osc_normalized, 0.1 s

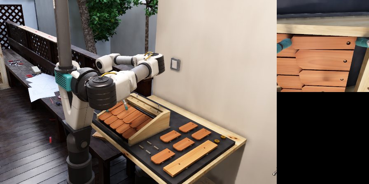R 367 172 116, 19 -26 -95, 83 -47 30, 148, tips 0 -76 200, 68 39 199, -75 43 199. Base. Camera -374 -882 764, 60 70 -39, 77 -64 3

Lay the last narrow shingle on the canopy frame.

[0.000, 0.000, 0.000, 0.000, 0.000, 0.000, -0.52, 0.000, 0.000, 0.000, 0.000, 0.000, 0.000, 0.000, 0.000, 0.000, 0.000, 0.000, 0.000]
